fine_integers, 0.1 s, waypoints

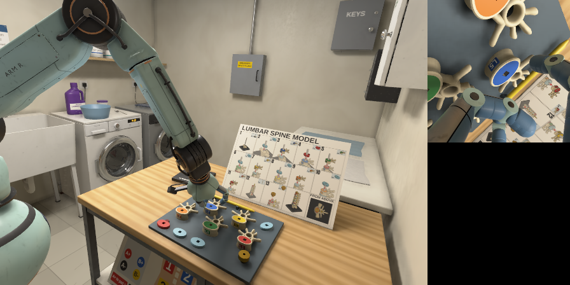R 369 -429 899, 50 0 -87, 87 1 50, 65, tips 0 27 99, 41 23 146, -40 24 146. Base. Camera -236 -671 1314, 89 35 -30, 38 -92 6
36932,-42870,89936,19207,19374,5159,6455,0,2728,9878,4062,2314,14610,-4039,2366,14632,0,0,0

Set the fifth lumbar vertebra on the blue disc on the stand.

37636,-43049,87970,19129,19451,5174,6502,0,2720,9857,4099,2323,14614,-4075,2374,14635,-66,-48,0
